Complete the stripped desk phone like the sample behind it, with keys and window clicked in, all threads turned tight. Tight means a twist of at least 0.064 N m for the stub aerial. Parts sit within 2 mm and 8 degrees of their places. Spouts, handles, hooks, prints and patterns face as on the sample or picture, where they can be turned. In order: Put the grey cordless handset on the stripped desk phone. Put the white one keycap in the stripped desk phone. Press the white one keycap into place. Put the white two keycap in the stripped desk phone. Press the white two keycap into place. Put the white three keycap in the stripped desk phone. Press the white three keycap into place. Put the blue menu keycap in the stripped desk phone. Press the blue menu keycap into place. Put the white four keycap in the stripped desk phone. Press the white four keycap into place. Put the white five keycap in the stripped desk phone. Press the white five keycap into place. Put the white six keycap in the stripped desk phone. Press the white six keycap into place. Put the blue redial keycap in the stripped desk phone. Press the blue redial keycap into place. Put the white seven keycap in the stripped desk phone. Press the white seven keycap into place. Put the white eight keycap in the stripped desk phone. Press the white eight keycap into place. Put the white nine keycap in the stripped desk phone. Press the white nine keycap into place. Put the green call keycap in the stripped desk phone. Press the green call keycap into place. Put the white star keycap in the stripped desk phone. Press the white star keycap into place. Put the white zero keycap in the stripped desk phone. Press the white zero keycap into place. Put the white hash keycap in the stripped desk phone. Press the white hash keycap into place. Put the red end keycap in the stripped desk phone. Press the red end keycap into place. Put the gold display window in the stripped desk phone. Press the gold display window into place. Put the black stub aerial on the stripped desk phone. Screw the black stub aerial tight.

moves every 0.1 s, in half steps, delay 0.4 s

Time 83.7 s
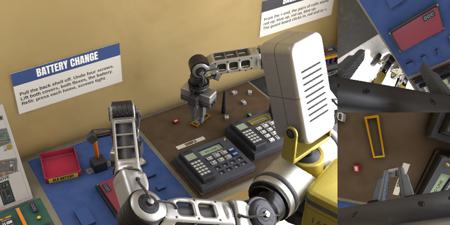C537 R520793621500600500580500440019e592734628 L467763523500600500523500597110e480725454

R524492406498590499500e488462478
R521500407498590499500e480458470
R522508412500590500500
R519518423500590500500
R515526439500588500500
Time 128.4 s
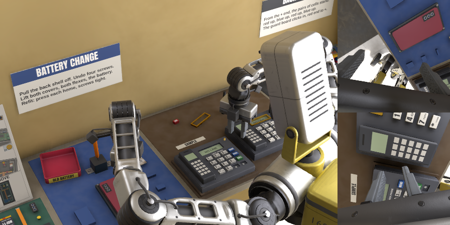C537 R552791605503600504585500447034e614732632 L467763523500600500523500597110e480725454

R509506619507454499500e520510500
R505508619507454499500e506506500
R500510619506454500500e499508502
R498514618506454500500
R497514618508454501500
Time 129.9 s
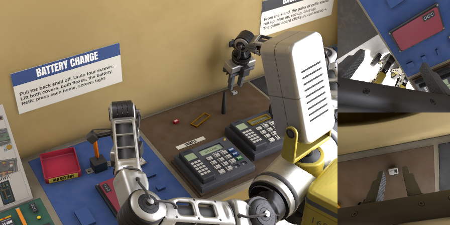C537 R557800683491598515584500554034e622744635 L467763523500600500523500597110e480725454

R499526497499498502500
R499526497
R498516499500500500466
R500506500
R500502500
hold
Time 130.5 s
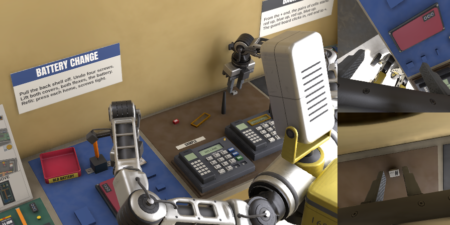C537 R557804683490598515584500554034e622746635 L467763523500600500523500597110e480725454

R500498500500502500500
R501486492500510500500
R502470479500524500500
R504458450500550500500
R507456421500572500500e522472494
R510462402500582500500e520472493
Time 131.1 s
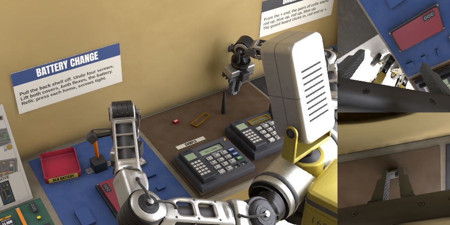C537 R556805683490598515584500554019e622746635 L467763523500600500523500597110e480725454

R510470394498584499500
R507478390498586499500
R503480389497586501500
R501484388497584501500
R500488385498584499500e473476497
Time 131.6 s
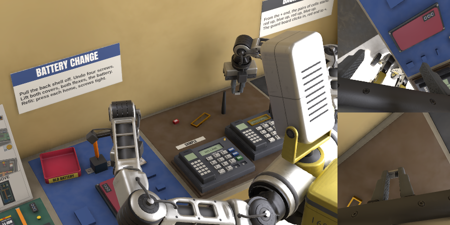C537 R558795666499598519600500505019e627741634 L467763523500600500523500597110e480725454

R496490386498584499500e463472495
R491492386498586499500
R487494386498586499500
R485496385498584499500
R481500384497584501500e453472489
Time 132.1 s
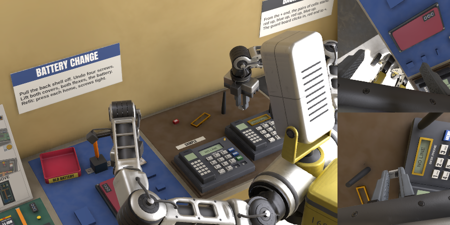C537 R559790636512598514573501431019e624736633 L467763523500600500523500597110e480725454

R478502387499586502500
R475504388500586500500
R474510390497584501500
R475516399497584501500
R478522413497584501500e458478480
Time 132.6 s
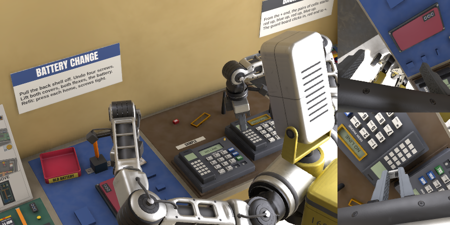C537 R555788604518598501501501400019e612729631 L467763523500600500523500597110e480725454

R484524439497572501500e474482485
R490524468499554502500
R495516487500530500500
R497504497498510499500
hold
